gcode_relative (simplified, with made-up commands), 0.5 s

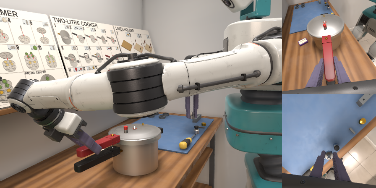R 266 -403 107, 0 -1 -100, -91 -41 1, 25. L 520 160 141, -25 -66 -71, -94 35 0, 30. Base. Camera 194 789 412, 26 -95 -16, -97 -26 -3

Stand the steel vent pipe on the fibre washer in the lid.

T1 G91 G1 X54.2 Y112.4 Z41.0 A0.4 B0.3 C36.9 S0.0
T2 G91 G1 X0.0 Y0.0 Z0.0 A0.0 B0.0 C0.0 S0.0
